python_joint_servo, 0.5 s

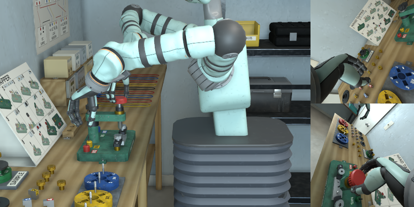R joints 110 44 -85 127 85 -67 87, 364 54 183, 1 0 -100, 65 76 1, 44, tips 13 9 105, 20 66 105, 5 66 105. L joints 60 124 -62 114 137 -48 -6, 403 455 218, 0 0 -100, -94 34 0, 19, tips 13 -24 105, 20 -55 105, 5 -55 105. Torso joints 253. Base. Camera 127 1760 617, 6 -96 -26, -100 -6 -1
right.servo_j([1.924, 0.762, -1.484, 2.211, 1.477, -1.161, 1.519])
right.gripper.move(0.044)
right.move_thumb(0.013, 0.009, 0.105)
right.move_index(0.020, 0.066, 0.105)
right.move_middle(0.005, 0.066, 0.105)
left.servo_j([1.054, 2.159, -1.083, 1.981, 2.399, -0.841, -0.107])
left.gripper.move(0.019)
left.move_thumb(0.013, -0.024, 0.105)
left.move_index(0.020, -0.055, 0.105)
left.move_middle(0.005, -0.055, 0.105)
torso.move(0.253)
base.move(0.000, 0.000, 0.000)

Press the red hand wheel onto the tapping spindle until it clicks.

right.servo_j([1.899, 0.746, -1.497, 2.210, 1.437, -1.163, 1.536])
right.gripper.move(0.028)
right.move_thumb(0.016, 0.047, 0.093)
right.move_index(0.018, 0.046, 0.100)
right.move_middle(0.005, 0.046, 0.098)
left.servo_j([1.053, 2.156, -1.083, 1.977, 2.399, -0.843, -0.107])
left.move_thumb(0.012, -0.023, 0.104)
left.move_index(0.020, -0.056, 0.105)
